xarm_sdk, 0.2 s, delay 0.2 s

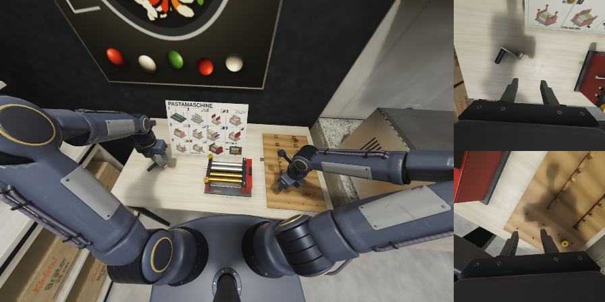R 288 -277 959, -1 0 -100, 51 -86 -1, 46. L 432 282 1003, 0 0 -100, -14 -99 0, 46. Base. Head -3 55. Camera 44 -5 1595, 57 -3 -82, -6 -100 0
right.set_servo_cartesian([287.7, -276.6, 958.7, -179.7, 0.2, 30.5])
right.set_gripper_position(357)
left.set_servo_cartesian([432.4, 282.2, 1002.9, 180.0, -0.2, -8.2])
left.set_gripper_position(357)
base.move(0.0, 0.0, 0.0)
head.move(-3.4, 54.9)

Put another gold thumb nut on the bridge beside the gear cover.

right.set_servo_cartesian([276.9, -367.2, 926.6, -180.1, 0.2, 43.9])
left.set_servo_cartesian([432.4, 282.2, 1003.2, 179.9, -0.2, -8.2])
base.move(0.0, -0.1, 0.0)
head.move(-3.3, 54.9)
